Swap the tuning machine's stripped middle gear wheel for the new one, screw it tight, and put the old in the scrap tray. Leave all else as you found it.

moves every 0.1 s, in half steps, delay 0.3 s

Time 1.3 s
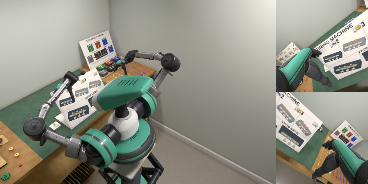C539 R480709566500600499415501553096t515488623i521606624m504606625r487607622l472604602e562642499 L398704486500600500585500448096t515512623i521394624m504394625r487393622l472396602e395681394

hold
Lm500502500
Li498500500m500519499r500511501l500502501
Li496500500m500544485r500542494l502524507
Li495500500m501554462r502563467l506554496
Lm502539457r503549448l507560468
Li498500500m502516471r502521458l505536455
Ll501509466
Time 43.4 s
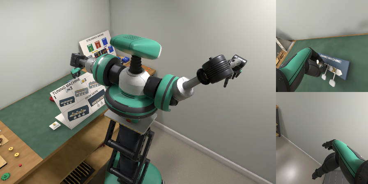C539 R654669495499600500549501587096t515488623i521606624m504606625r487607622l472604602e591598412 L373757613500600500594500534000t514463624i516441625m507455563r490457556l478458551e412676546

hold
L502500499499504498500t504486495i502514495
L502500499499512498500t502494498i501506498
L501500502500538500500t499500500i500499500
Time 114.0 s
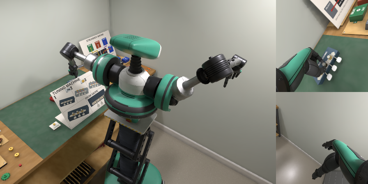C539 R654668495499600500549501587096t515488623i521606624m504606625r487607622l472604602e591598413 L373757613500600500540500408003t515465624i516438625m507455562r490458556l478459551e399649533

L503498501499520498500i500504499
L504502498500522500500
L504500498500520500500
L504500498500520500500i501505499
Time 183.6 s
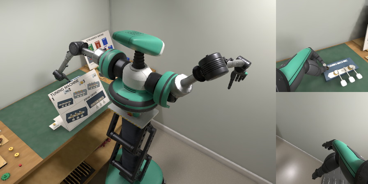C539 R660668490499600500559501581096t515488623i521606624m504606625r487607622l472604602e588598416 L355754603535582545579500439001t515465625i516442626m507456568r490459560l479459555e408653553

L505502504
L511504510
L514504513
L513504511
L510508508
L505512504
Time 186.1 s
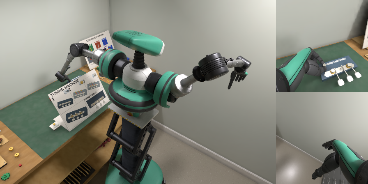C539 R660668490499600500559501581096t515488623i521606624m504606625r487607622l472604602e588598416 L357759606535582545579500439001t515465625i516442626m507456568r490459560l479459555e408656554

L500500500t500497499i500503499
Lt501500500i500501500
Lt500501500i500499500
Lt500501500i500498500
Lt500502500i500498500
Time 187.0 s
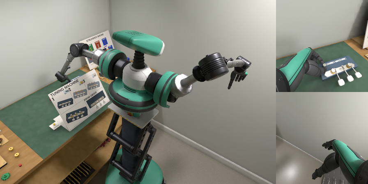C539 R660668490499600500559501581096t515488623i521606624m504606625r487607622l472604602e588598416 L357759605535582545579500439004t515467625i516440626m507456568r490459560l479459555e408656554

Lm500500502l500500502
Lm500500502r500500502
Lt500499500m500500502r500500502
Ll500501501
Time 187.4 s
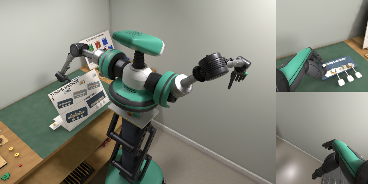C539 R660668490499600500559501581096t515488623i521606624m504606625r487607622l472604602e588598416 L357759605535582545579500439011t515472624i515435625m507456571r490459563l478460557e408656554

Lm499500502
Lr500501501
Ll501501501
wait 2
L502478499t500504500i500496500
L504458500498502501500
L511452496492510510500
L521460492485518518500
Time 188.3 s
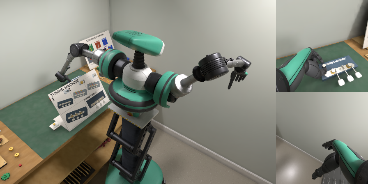C539 R660668490499600500559501581096t515488623i521606624m504606625r487607622l472604602e588598416 L357759605535582545579500439010t515471624i515435625m506456574r490460566l479461560e408656554

L525464492483522522500
L528468493481524523500
L528470493481524523500
L530470492480522521500
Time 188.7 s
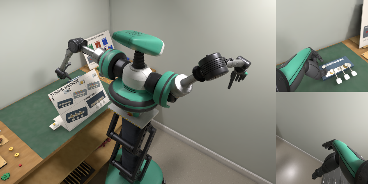C539 R660668490499600500559501581096t515488623i521606624m504606625r487607622l472604602e588597416 L360750604530588537574503433016t515475624i515431625m506456574r490460566l479461560e408641550

L529470490480522521500
L529470490481524523500
L530470492481524523500
L530470492483522522500
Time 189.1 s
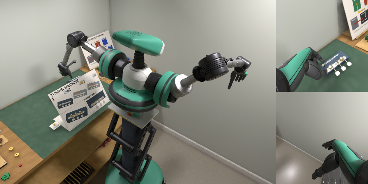C539 R660668490499600500559501581096t515488623i521606624m504606625r487607622l472604602e588597416 L366744602520596520561504421016t515475624i515431625m506456574r490460566l479461560e410629547

L525474492485520518500
L520482495487516514500
L512490497491508508500
hold
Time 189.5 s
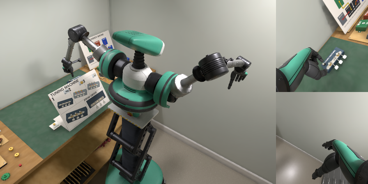C539 R660668490499600500559501581096t515488623i521606624m504606625r487607622l472604602e588597416 L370738599507600506549502413016t515475624i515431625m506456574r490460566l479461560e414622546

hold
hold
B497500502
B489499508
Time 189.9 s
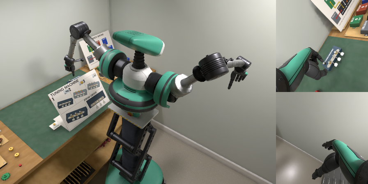C539 R660668490499600500559501581096t515488623i521606624m504606625r487607622l472604602e588598416 L373736598500600500542500409016t515475624i515431625m506456574r490460566l479461560e417618546

B476499518
B464498527
B453497535
B444495542
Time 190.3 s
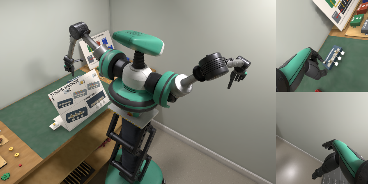C539 R659669491499600499558501582096t515488623i521606624m504606625r487607622l472604602e587598413 L370736594500600499544499410016t515475624i515431625m506456574r490460566l479461560e412618540

B438494547
B435494549
B435494550
B437494548
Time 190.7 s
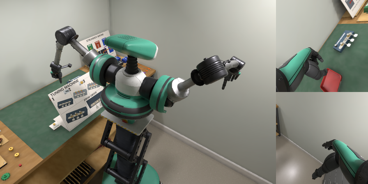C539 R645668488499600499549501587096t515488623i521606624m504606625r487607622l472604602e582597403 L347736560500600499553499416016t515475624i515431625m506456574r490460566l479461560e394618508

B442495544
B449496539
B458497532
B469498523
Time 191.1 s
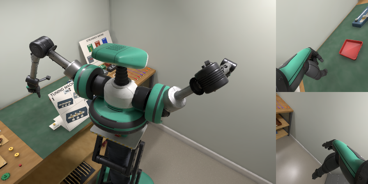C539 R631668484499600499537501593096t515488623i521606624m504606625r487607622l472604602e580597394 L326736517500600500564500423016t515475624i515431625m506456574r490460566l479461560e381618478

B482500513
hold
hold
hold
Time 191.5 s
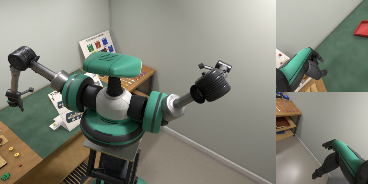C539 R621668478499600500528500596096t515488623i521606624m504606625r487607622l472604602e578597385 L314736483500600500571500429016t515475624i515431625m506456574r490460566l479461560e372618450

hold
hold
hold
hold
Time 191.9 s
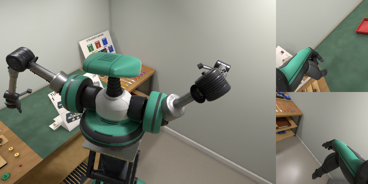C539 R620669480499600499527501596096t515488623i521606624m504606625r487607622l472604602e578598384 L313736482500600499571500430016t515475624i515431625m506456574r490460566l479461560e372618448

hold
hold
L515500495500508500500
L534500486502518500500
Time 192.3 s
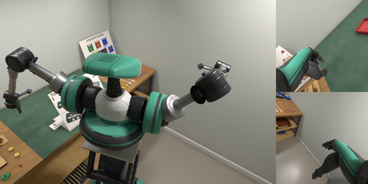C539 R620668479499600500527501596096t515488623i521606624m504606625r487607622l472604602e578598384 L313736481500600500571500430016t515475624i515431625m506456574r490460566l479461560e372618448

L551498479504526501500
L565498474504532501500
L570500473502536502500
L572500473502538500500
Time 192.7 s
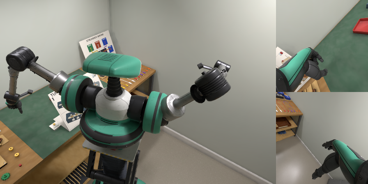C539 R620668480499600499527501596096t515488623i521606624m504606625r487607622l472604602e578598384 L316736480500600500567500426016t515475624i515431625m506456574r490460566l479461560e372617447

L575500475504540499500
L574502473504540499500
L574502471504538499500
L572502473504538499500
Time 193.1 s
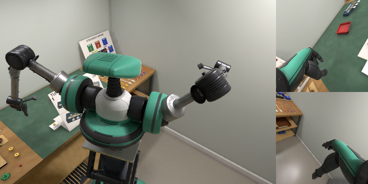C539 R620668479499600499528501596096t515488623i521606624m504606625r487607622l472604602e578598384 L332736474499600503543503410016t515475624i515431625m506456574r490460566l479461560e375613444

L572510481504536499500
L570524492502530500500
L565548511500518500500
L560568528
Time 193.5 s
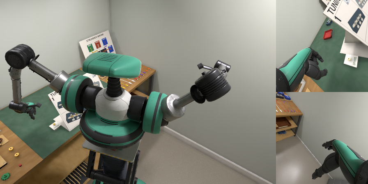C539 R620668479499600499528501596096t515488623i521606624m504606625r487607622l472604602e578597384 L345736469499600506520506402016t515475624i515431625m506456574r490460566l479461560e375612443

L553574535
L542570533
L529556525
L515540518
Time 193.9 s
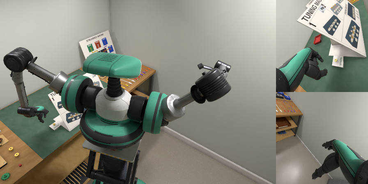C539 R620668479499600499527501596096t515488623i521606624m504606625r487607622l472604602e578598384 L359745470499600507506507400016t515475624i515431625m506456574r490460566l479461560e371617443

L507522507
hold
L500500500
hold
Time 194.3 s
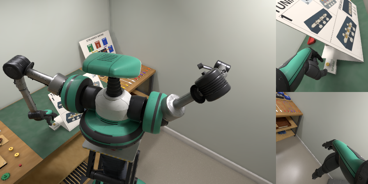C539 R620668479499600499527501596096t515488623i521606624m504606625r487607622l472604602e578598384 L366757476500600506506506400016t515475624i515431625m506456574r490460566l479461560e366628445

hold
L499510508
L500520514
L502522512
L501518506
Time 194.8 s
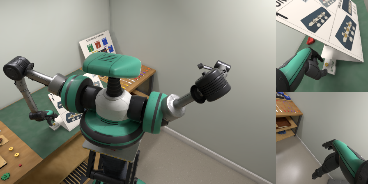C539 R620668479499600499527501596096t515488623i521606624m504606625r487607622l472604602e578598384 L366759476500600506506506400016t515475624i515431625m506456574r490460566l479461560e365629445

L500516502
L502514500
L500508500
hold
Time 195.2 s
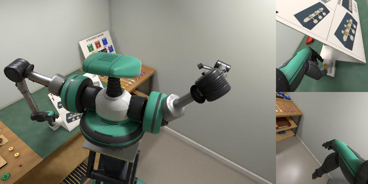C539 R620668479499600499527501596096t515488623i521606624m504606625r487607622l472604602e578598384 L366763478500600506506506400016t515475624i515431625m506456574r490460566l479461560e364634447

hold
L500500500
hold
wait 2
Lt500497500i500502500
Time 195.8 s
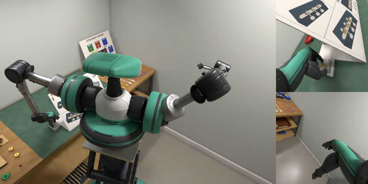C539 R620668479499600499528501596096t515488623i521606624m504606625r487607622l472604602e578598384 L366765478500600506506507400016t515475624i515431625m506456574r490460566l479461560e364635447

L502500498t500495500i500504500
Lt500495500i500504500
Lt500496500i500504500
Lt500496500i500504500
Li500504500
Lt499496500i500505500
Lt500496500i499500500
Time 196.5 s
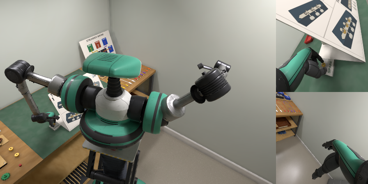C539 R620668479499600499527501596096t515488623i521606624m504606625r487607622l472604602e578598384 L366765478500600506506507400008t515469624i516436625m506456574r490460566l479461560e364636447

Lt500499500i500502500
Lt500495498i501507498m500500499r500499499l500499499
Lt501490496i502513495m500500497r500500497l500500497
Lt501487495i502515494l501500497
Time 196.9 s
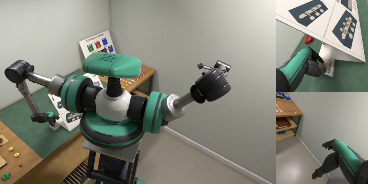C539 R620668479499600499528501596096t515488623i521606624m504606625r487607622l472604602e578598384 L366765478500600506506507400004t515466625i515437626m506456574r490460566l479461560e364636447

L500498500i502513496m500500497r500500497l501500497
L500494500m500500497r500500497l501499497
L500488500t501487496m500500497r500500497
L500484500m500500497r500500497l500500498
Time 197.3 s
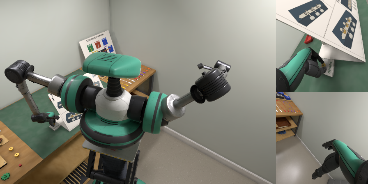C539 R620668479499600499527501596096t515488623i521606624m504606625r487607622l472604602e578598384 L366765478500600506506506400002t515466624i516440625m506456571r490460563l479461557e364636447

L500480500m500500497r500500497l500500498
L495466497
L488452490m500500497r499499498l500499498
L466436482500494500500
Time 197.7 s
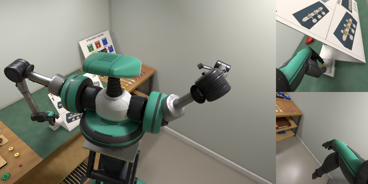C539 R620668479499600499527501596096t515488623i521606624m504606625r487607622l472604602e578598384 L366762478499600507506507400002t515465624i516440625m506456567r491460559l479460553e364633446

L445428475500490500500m500500497
L430426474500486500500r500499499l500499499
L425432479500486498500
L426448495495480495500
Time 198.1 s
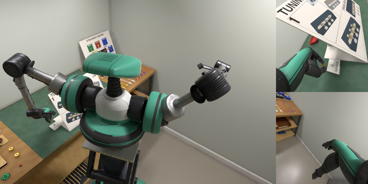C539 R620668479499600499527501596096t515488623i521606624m504606625r487607622l472604602e578598384 L361751475499600506509507401002t515465624i516440625m506455565r490459557l479459552e368624444

L429468513488474492500i502513495r500498499
L432482528486468490500
L431488535484466491500
L434492538484468491500
